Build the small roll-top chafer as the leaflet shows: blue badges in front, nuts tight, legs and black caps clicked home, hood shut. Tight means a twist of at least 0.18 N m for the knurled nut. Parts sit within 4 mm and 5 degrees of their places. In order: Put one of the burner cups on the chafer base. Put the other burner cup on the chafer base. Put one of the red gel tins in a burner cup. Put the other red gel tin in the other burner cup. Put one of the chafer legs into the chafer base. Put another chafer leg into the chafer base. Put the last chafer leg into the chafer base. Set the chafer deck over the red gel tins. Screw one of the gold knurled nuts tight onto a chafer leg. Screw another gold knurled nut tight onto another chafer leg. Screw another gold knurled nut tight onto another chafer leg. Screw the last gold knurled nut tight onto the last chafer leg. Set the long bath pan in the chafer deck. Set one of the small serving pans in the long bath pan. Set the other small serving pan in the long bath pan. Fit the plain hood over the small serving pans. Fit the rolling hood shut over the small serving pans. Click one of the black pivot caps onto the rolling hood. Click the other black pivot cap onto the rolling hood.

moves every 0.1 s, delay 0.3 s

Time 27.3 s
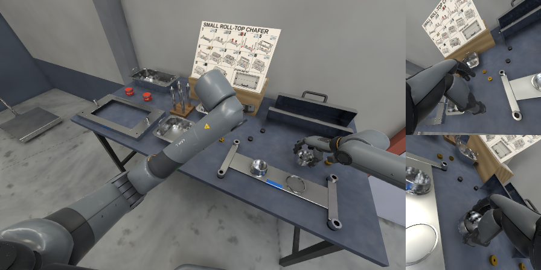C546 R607635339501600501463500593055t516509624i527581625m506581625r486542556e633552234 L517595351500600500486500401075t517499624i528408625m506408625r487460566e453603292

R491517485500495500500
R497516494499498501500
R499507498499499501500
R499502499
hold
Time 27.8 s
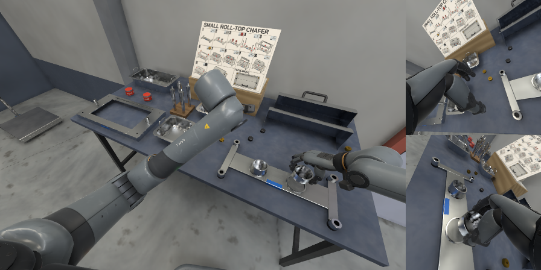C546 R598636324501600501447500585055t516509624i527581625m506581625r486542556e633545229 L517595351500600500486500401075t517499624i528408625m506408625r487460566e453603293

hold
hold
R498507495t505531495
R496514490
R497515492
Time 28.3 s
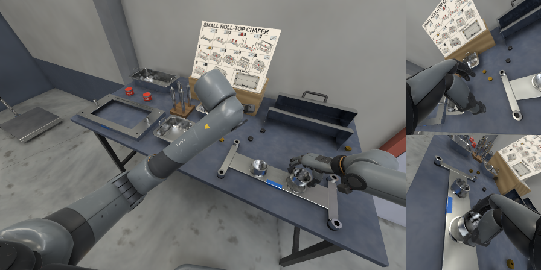C546 R598637323500600500446500584055t516509624i527581625m506581625r486542556e633546229 L517595351500600500486500401075t517499624i528408625m506408625r487460566e453603292

R499513497
R500508499
Rt502532494
hold
hold
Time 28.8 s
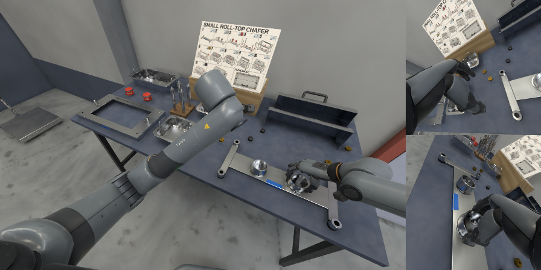C546 R596643321500600500446500584055t518509624i527581625m506580624r486542556e633548229 L517595351500600500486500401075t517499624i528408625m506408625r487460566e453603293

R501500500
hold
hold
hold
R500500500
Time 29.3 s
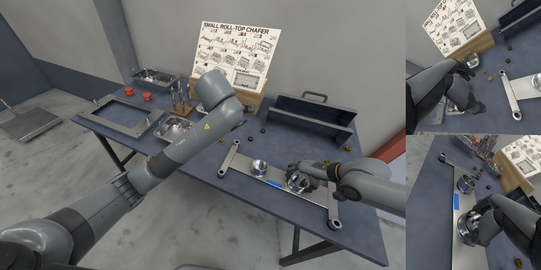C546 R596643321500600500446500584055t517509624i527581625m506580625r486542556e633548229 L517595351500600500486500401075t517499624i528408625m506408625r487460566e453603292

hold
hold
hold
R500500500
hold
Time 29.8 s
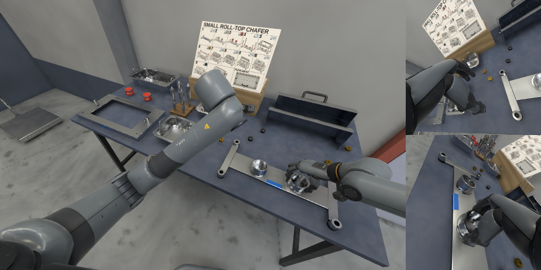C546 R596643321500600500446500584055t517509624i527581625m506580625r486542556e633548228 L517595351500600500486500401075t517499624i528408625m506408625r487460566e453603292

hold
Rt502531495
hold
Rt501519498i499490499m500491498 L497500504
Rt500503500i500498500m500498500 L489501515500502500500
Rt500499500i500501500m500501500 L481501527500504500500
Rt500499500i500501500m500501500 L475501535500505500500
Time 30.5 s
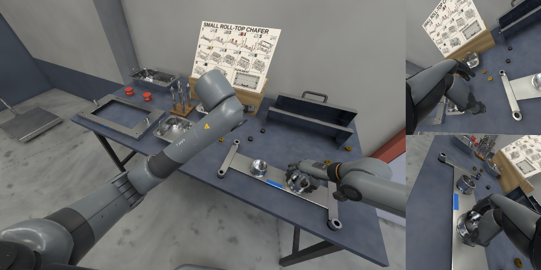C546 R596643321500600500446500584056t517509624i527581625m506580625r486542556e633548228 L516595352500600500486500401075t517499624i528408625m506408625r487460566e452603293

R500499500i500501500m500501500 L471501539500505500500
R500498499t500499500i500502500m500501500 L470501541500505500500
R500495499t500495500i501506500m500507500r500499502 L472501539500505500500
R500490500i501506500m500508500r500499505 L475501533500505500500
R499487500t500498500r500498506 L481500524501503500500
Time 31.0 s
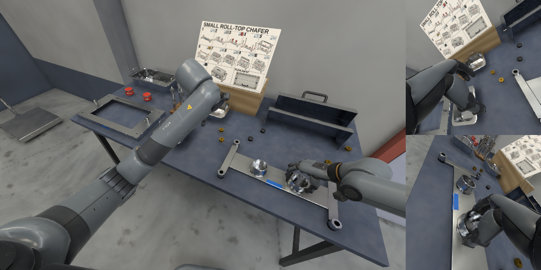C546 R596643320500600500446500584061t517506624i527584625m506583625r486542556e633548228 L503595370500600499477499403075t517499624i528408625m506408625r487460566e445599296

R497486500t500498500i500504500m500504500r500499506 L491500512501501500500
R492485503500499500500r500499505
R481483509500498500500r500500504
R469481514500498500500
R461478518500497500500
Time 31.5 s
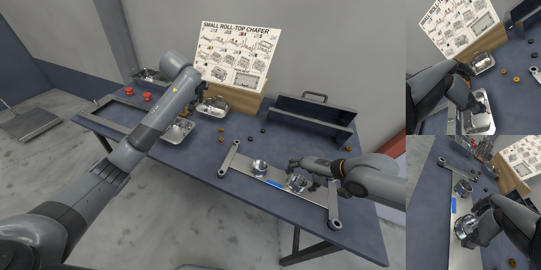C546 R595636321500600500446500584074t517501624i528592625m506592625r487540564e633544228 L495596381500600500472500404075t517499624i528408625m506408625r487460566e442596298

R457477520500497500500
R457477520500497500500
R458477519500496500500 L500500500
R458477519500496500500
R457477519500497500500
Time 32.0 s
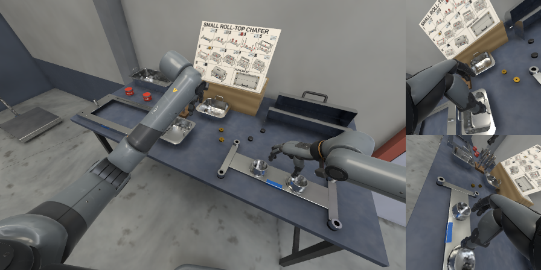C546 R574624331500600500442500581075t517501624i528592625m506592625r487540566e633553237 L495596381500600500472500404075t517499624i528408625m506408625r487460566e442596298

R457477520500497500500
R457477520500497500500e484511540
R457477519501497501500
R457477519501496501500
R458477519500496500500
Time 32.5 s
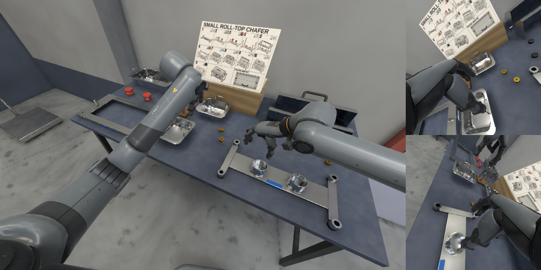C546 R553613341500600499437501578075t517501624i528592625m506592625r487540566e628563252 L495596381500600500472500404075t517499624i528408625m506408625r487460566e442596298

R460477518500497500500
R465481516501498500500
R473486511501498500500
R487492505
hold
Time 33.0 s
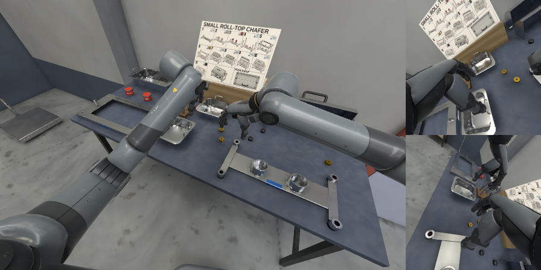C546 R528599352501600500432501573075t517501624i528592625m506592625r487540566e613565277 L495596381500600500472500404075t517499624i528408625m506408625r487460566e442596298

hold
hold
hold
hold
B500500504
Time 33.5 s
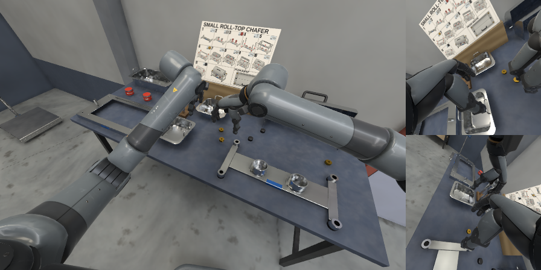C546 R525597353500600500431500573075t517501624i528592625m506592625r487540566e610565280 L495596381500600500472500404075t517499624i528408625m506408625r487460566e442596298

B500500513
B500500526
R498500500 L498500500 B500500538
L497500500 B500500547
R498500500 L497500500 B500500555
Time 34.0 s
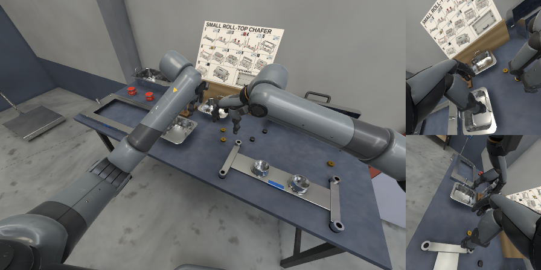C546 R525598353500600500431500573075t517501624i528592625m506592625r487540566e610565280 L495596381500600500472500404075t517499624i528408625m506408625r487460566e441596298

R498500500 B500500562
B500500569
B500500573
R499500500500499500500 L498500500 B500500576
B500500578
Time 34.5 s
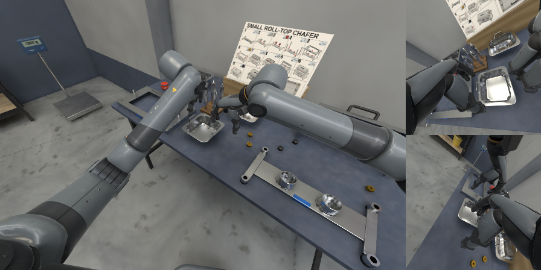C546 R524598353500600500431500573075t517501624i528592625m506592625r487540566e612565277 L495596381500600500472500404075t517499624i528408625m506408625r487460566e444596300

R500499499500500500500 B500500578
B500500576
B500500573
B500500568
B500500561
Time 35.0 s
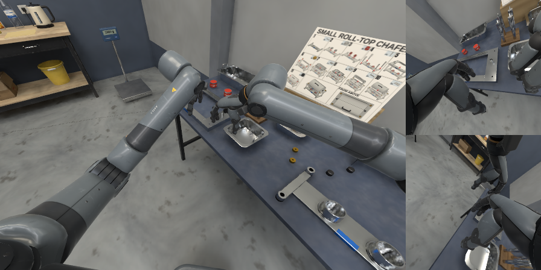C546 R524598353500600500431500572075t517501624i528592625m506592625r487540566e610565280 L494596381500600500472500404075t517499624i528408625m506408625r487460566e441596298

R501500500 L501499499 B500500553
L502499499 B500500543
B500500533
B500500523
R502500500 L502500500 B500500512
